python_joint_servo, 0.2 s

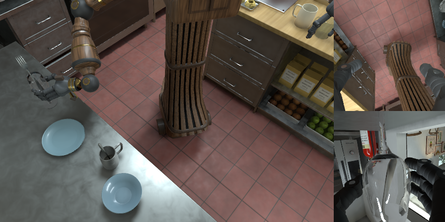R joints -24 60 92 -13 -102 27, 270 -786 167, -27 -95 -18, 96 -27 0, 64, tips 0 -44 145, 23 31 147, 0 37 147, -23 36 147. L joints -7 127 120 -52 61 -63, 432 373 391, 3 -14 -99, 8 -99 14, 91, tips 0 58 146, 23 -100 131, 0 -50 147, -23 -100 131. Torso joints 921. Camera 1099 -411 1041, -55 13 -82, 22 98 1
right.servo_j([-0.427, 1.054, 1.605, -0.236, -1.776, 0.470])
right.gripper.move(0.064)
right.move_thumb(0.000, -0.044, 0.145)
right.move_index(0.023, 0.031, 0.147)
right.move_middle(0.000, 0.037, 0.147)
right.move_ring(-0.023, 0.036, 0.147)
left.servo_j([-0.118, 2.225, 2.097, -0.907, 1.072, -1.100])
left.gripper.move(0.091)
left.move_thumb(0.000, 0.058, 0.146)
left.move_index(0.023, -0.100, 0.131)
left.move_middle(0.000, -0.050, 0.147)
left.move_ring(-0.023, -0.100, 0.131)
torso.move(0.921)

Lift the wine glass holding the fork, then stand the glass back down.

right.servo_j([-0.444, 1.130, 1.659, -0.201, -1.742, 0.455])
right.gripper.move(0.049)
right.move_thumb(0.000, -0.030, 0.144)
right.move_index(0.023, 0.024, 0.146)
right.move_middle(0.000, 0.030, 0.146)
right.move_ring(-0.023, 0.028, 0.146)
left.servo_j([-0.074, 2.103, 2.085, -0.934, 1.122, -1.050])
left.gripper.move(0.074)
left.move_thumb(0.000, 0.050, 0.145)
left.move_index(0.023, -0.103, 0.129)
left.move_middle(0.000, -0.038, 0.147)
left.move_ring(-0.023, -0.103, 0.129)
